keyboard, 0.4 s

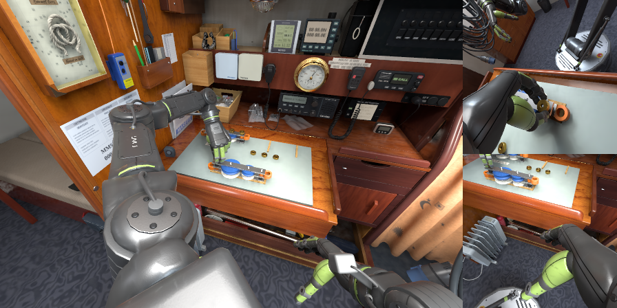R 155 464 164, -51 86 5, 29 12 95, 96, tips 15 -12 123, 21 106 124, 4 106 125, -13 107 122, -28 104 102. L -57 458 548, 1 100 0, -45 1 89, 17, tips 14 -31 124, 24 -63 125, 6 -63 124, -10 -43 56, -22 -42 51. Base. Head 59 38. Camera 528, 0 63 78, 100 0 0

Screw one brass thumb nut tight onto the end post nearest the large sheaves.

L> r1 q2 x15 thumb 0 5 1 index 1 -3 1 middle 0 -2 1
